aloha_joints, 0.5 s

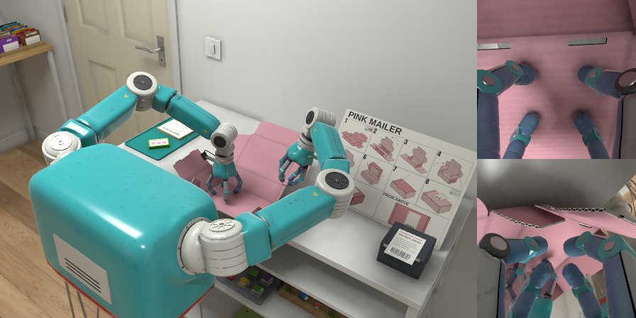R joints 85 39 -62 64 -71 101 60, 518 -144 119, -31 27 -91, -91 20 37, 23, tips 0 -20 121, 18 0 121, 0 17 120, -16 0 121. L joints 103 31 -101 90 -75 65 118, 454 50 15, -1 -1 -100, 72 69 -1, 54, tips 0 33 123, 33 0 123, 0 -34 123, -33 0 123. Torso joints 383. Base. Camera -483 -709 968, 66 50 -56, 61 -80 1
[1.794, 0.535, -1.754, 1.573, -1.307, 1.136, 2.059, 0.42, 0.000, 0.033, 0.123, 0.033, 0.000, 0.123, 0.000, -0.034, 0.123, -0.033, 0.000, 0.123, 1.480, 0.678, -1.078, 1.117, -1.232, 1.755, 1.050, 0.18, 0.000, -0.020, 0.121, 0.018, 0.000, 0.121, 0.000, 0.017, 0.120, -0.016, 0.000, 0.121, 0.383, 0.000, 0.000, 0.000]

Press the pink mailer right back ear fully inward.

[1.781, 0.530, -1.759, 1.566, -1.308, 1.129, 2.051, 0.43, 0.000, 0.034, 0.124, 0.036, 0.000, 0.124, 0.000, -0.034, 0.123, -0.038, 0.000, 0.124, 1.459, 0.539, -1.161, 0.933, -1.265, 1.737, 1.177, 0.11, 0.000, -0.016, 0.122, 0.014, 0.000, 0.121, 0.000, 0.013, 0.121, -0.012, 0.000, 0.121, 0.383, 0.000, 0.000, 0.000]
